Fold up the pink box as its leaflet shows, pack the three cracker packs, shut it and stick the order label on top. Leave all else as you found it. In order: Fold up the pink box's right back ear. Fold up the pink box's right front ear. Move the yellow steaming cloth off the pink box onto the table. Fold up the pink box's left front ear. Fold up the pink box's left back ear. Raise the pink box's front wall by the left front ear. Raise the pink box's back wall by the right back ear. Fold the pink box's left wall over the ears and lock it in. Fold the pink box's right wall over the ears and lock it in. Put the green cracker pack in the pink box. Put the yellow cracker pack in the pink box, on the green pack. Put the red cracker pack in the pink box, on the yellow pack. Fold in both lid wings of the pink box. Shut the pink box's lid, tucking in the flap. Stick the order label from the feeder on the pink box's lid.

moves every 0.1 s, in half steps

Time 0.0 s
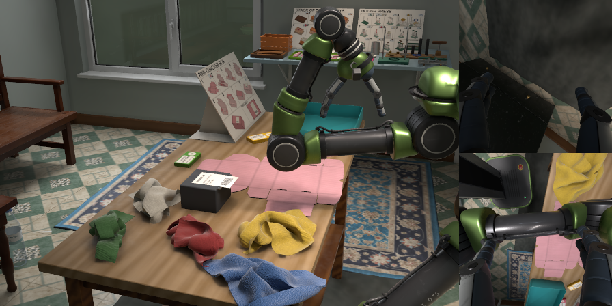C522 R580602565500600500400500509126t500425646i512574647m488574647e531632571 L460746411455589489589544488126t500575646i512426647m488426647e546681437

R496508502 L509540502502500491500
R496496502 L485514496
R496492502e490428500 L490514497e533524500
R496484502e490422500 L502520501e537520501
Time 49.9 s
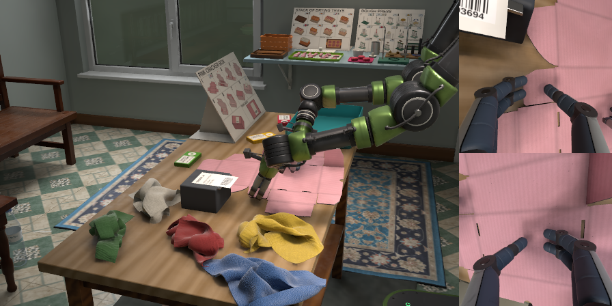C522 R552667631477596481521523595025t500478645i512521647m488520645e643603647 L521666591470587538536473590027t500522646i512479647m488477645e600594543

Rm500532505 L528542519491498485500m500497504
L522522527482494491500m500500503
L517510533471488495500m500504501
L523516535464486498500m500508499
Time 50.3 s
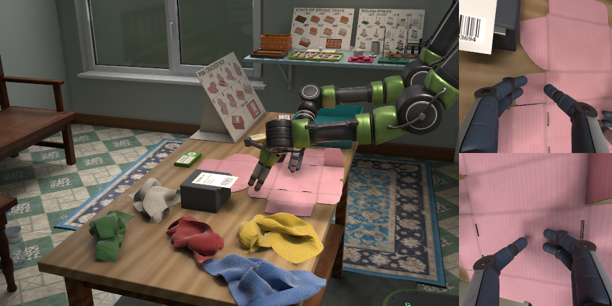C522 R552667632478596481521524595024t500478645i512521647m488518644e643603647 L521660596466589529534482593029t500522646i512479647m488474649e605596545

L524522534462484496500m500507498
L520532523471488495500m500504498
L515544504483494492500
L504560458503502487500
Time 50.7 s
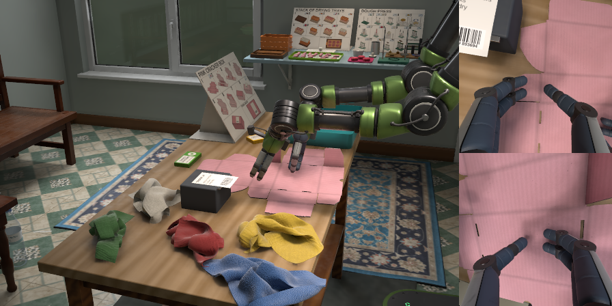C522 R552667632477596481521524595024t500478645i512521647m488518644e643603647 L522656599461591516528495596026t500522646i512479647m488479647e610598548

L499584416520510480500
L511634407534514473500
L533682427537516465500
L544672466530512468500
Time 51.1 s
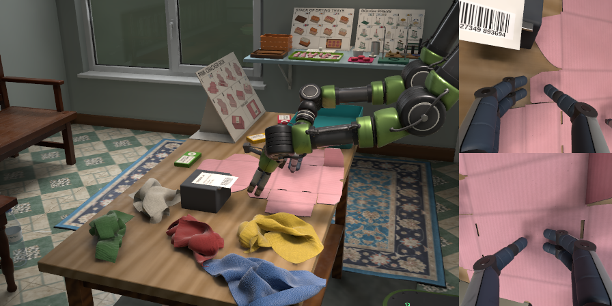C522 R552667632477596481521523595024t500478645i512521647m488519644e643603647 L520665587468589533535478591026t500522646i512479647m488479647e605596543

L548636497
L555608520
L561602532m500498501
L557592531497500478500m500496502
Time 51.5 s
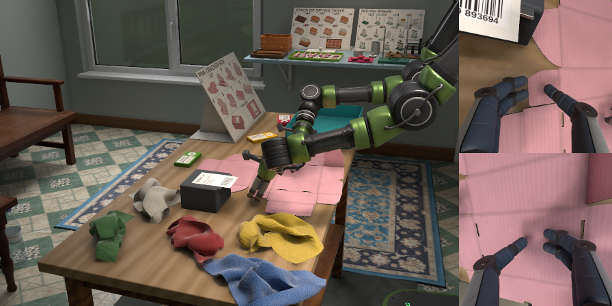C522 R552667631477596481521524595024t500478645i512521647m488519645e643603647 L520667590470587539536472589024t500522646i512479647m488482645e600593542

L549578528m500495502
L540554526496500482500
L534530531m500498502
L532512547497502485500m500503501
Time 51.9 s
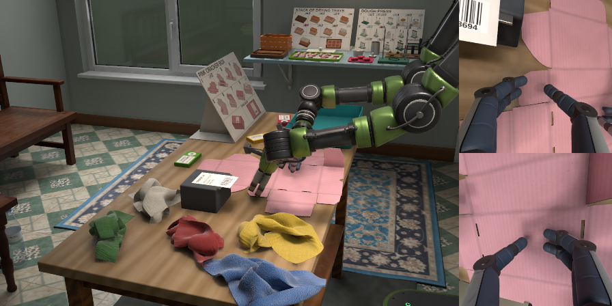C522 R552667631477596481521523595024t500478645i512521647m488519645e643603647 L521663594469587539536473589031t500522646i512479647m488468649e602595543

Rm500532506 L537510566m500508499
L546530591m500514498
L554560604m500514497
L557616589496500482500m500505499
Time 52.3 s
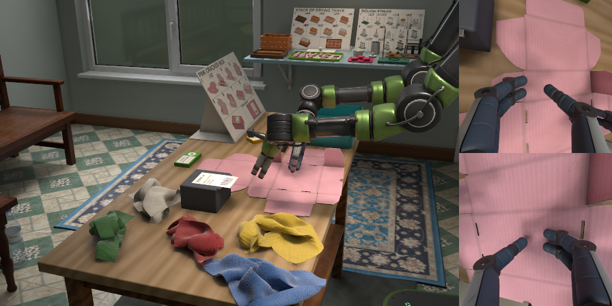C522 R553667632477596481521523595024t500478645i512521647m488519644e643603647 L525657608470587539537473589026t500522646i512479647m488480647e606596548

Rm500532506 L562664563493500480500m500501499
L557670531m500499500
L550652503491500478500
L546626490
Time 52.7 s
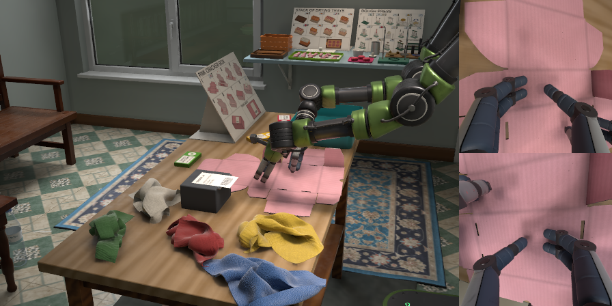C522 R553667632478596481521523595024t500478645i512521647m488518644e643603647 L526665615469586539537473589026t500522646i512479647m488480647e603594552

L545602481
L539546475486496479500
L542496464479494479500
L557470448477494475500
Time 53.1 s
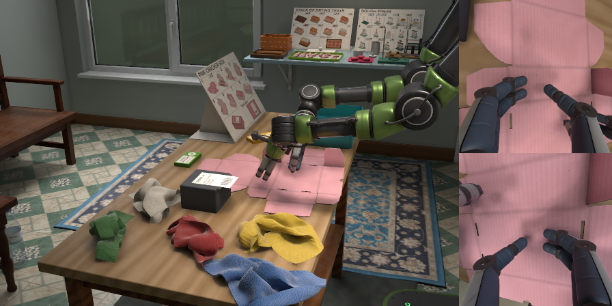C522 R553667632478596481521523595024t500478645i512521647m488519644e643603647 L528660612470589535535476591026t500522646i512479647m488480647e606596551

L572464436478494473500
L583482422485496473500
L586500417491500478500
L567516436
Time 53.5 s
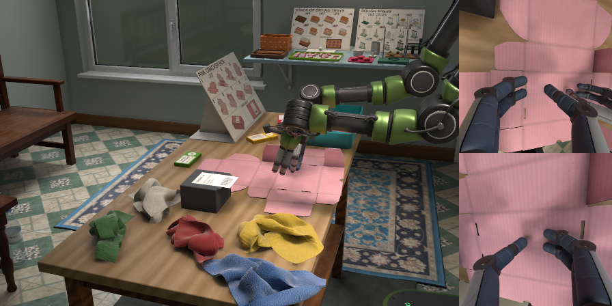C522 R553667632478596481521523595024t500478645i512521647m488519645e643603647 L541653600478593529531479593026t500522646i512479647m488479647e618602545

hold
hold
hold
Rm500531506
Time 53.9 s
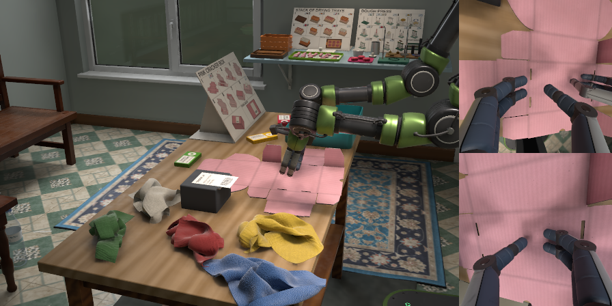C522 R553667632477596481521523595024t500478645i512521647m488519645e643603647 L544652597480594529531479593026t500522646i512479647m488479647e623604543

hold
L505528496
L528530471501500496500
L555532441504500495500
L581532418506502495500
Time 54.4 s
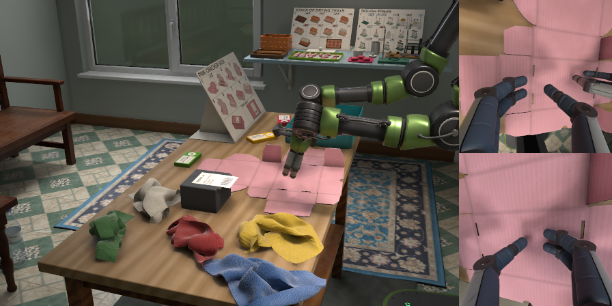C522 R553667632478596481521523595024t500478645i512521647m488519644e643603647 L547653594480594529531478592026t500522646i512479647m488479647e627606541

L592538409506502495500
Rm500531506 L591550411506502495500
L582562419506502495500
L557570445506502495500
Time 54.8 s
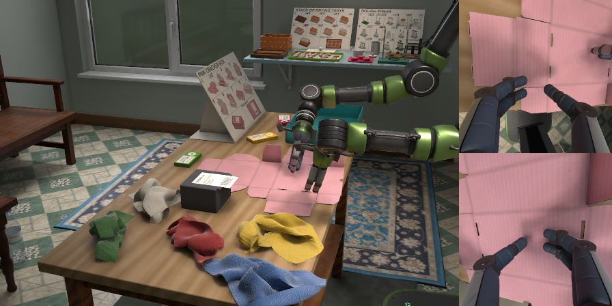C522 R553667632477596481521523595024t500478645i512521647m488519645e643603647 L562659580483593533531474591026t500522646i512479647m488479647e642609535

L532568472505502496500
L512552494
Rm500530506 L502536504
L498522509
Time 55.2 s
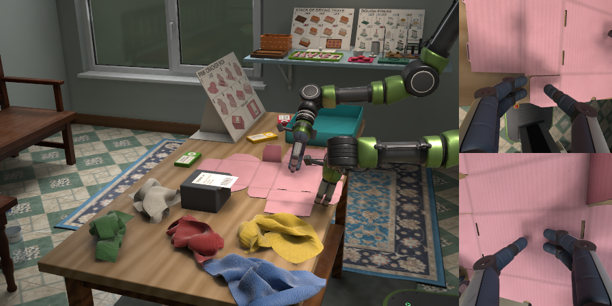C522 R553667632477596481521523595024t500478645i512521647m488519645e643603647 L566666576484592535532471590026t500522646i512479647m488479647e645609535

L497514513
L499512522
L502510530
L502508527m500499500
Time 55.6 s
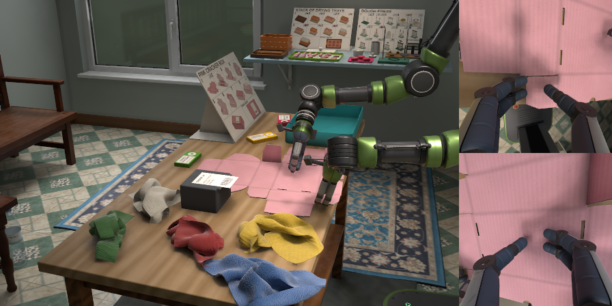C522 R553667632477596481521523595024t500478645i512521647m488519645e643603647 L567667578484592535532471590026t500522646i512479647m488480647e646609535

L500502520
L498488516497500500500
L497472518493498502500
Rm500529506 L499460524482496504500m500507499
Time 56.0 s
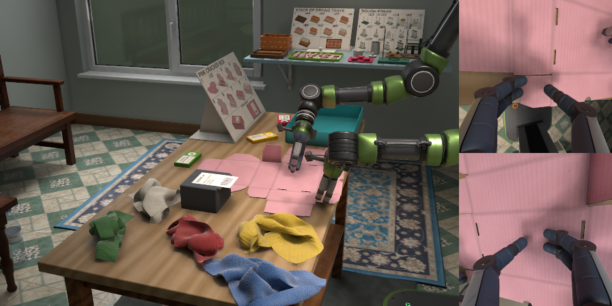C522 R553667632477596482521523595024t500478645i512521647m488519645e643603647 L568664581484593533532473591029t500522646i512479647m488473648e647609535

L502458534472492506500m500509498
L501462541465490509500m500511498
L503470542465490509500m500513497
L500482533474492508500m500514497
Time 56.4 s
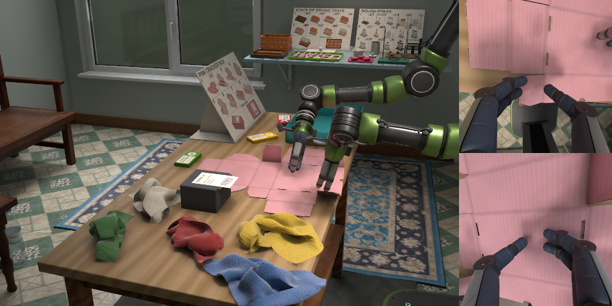C522 R553667632477596482521523595024t500478645i512521647m488519645e643603647 L569657585479596517529489595030t500522646i512479647m488472648e648609535

L496496515489496504500m500515496
L486512466508500499500m500515496
R511554499 L474530422525506494500m500514496
L473568414537510491500
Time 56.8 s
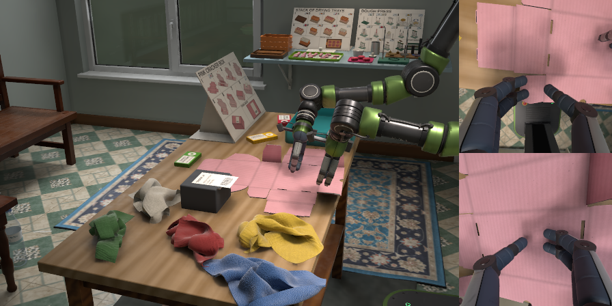C522 R553667632477596481521524595024t500478645i512521647m488519645e643603647 L568656582478596516528491596023t500522646i512479647m488485645e648609535

Rm500529506 L479596436541510489500m500497501
L488584473533508493500m500492503
L496552502
Rm500528507 L500522526508502499500
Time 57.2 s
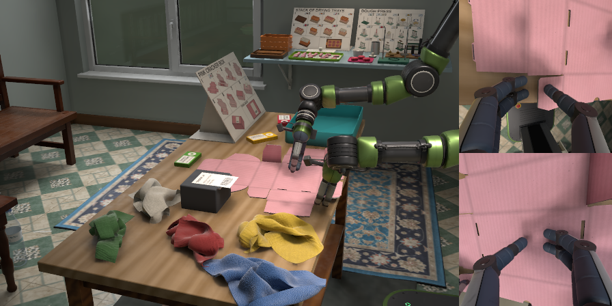C522 R553667632477596482521523595024t500478645i512521647m488519645e643603647 L566666575484592534532472591025t500522646i512479647m488481646e645609534

L505510539
L505502536m500498500
L502494530
Rm500529506 L500476526
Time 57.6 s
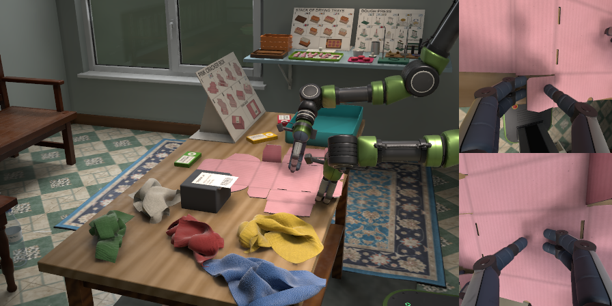C522 R553667632477596482521523595024t500478645i512521647m488518645e643603647 L568666580484592535532471590026t500522646i512478647m488479647e646609535

L500460530
L505450546
L510450569
L518468592i500501499
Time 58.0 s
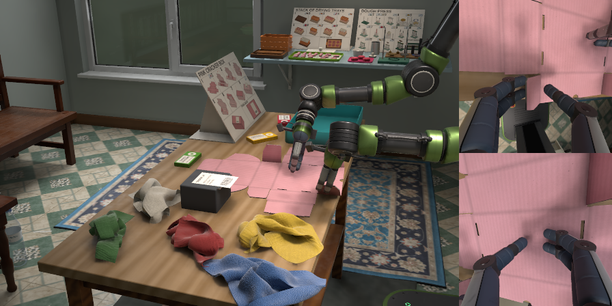C522 R553667632477596482521523595024t500478645i512521647m488519645e643603647 L569659584484592535532471590027t500522646i512478647m488479647e647609535

L521494607i500502499
Rm500529506 L522540600
L516576581
L508578549m500501500
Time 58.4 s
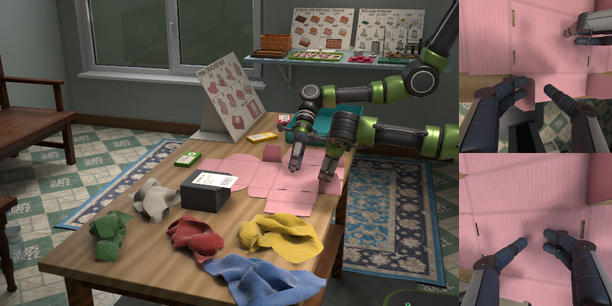C522 R553667632477596482521523595024t500478645i512521647m488519645e643603647 L573659600484592535532471590026t500522646i512479646m488478646e647609536

L500560523
Rm500530506 L497534508
L496520502
Lm500499501
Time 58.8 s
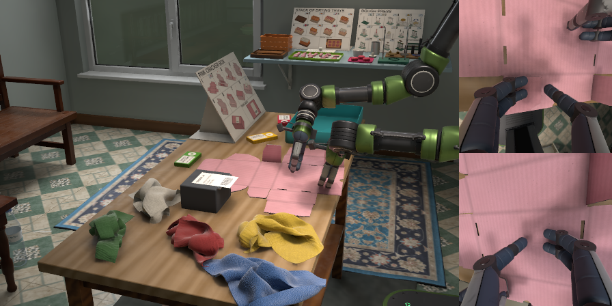C522 R553667632477596482521523595024t500478645i512521647m488519645e643603647 L573665602484592535532471590025t500522646i512479646m488480646e646609536

hold
Lm500498501
hold
Lm500497502
hold
L495506504t500504500i500496501m500492502
L497476500500498503500t500505500i500495500m500489501
L498444496497498510500m500488501
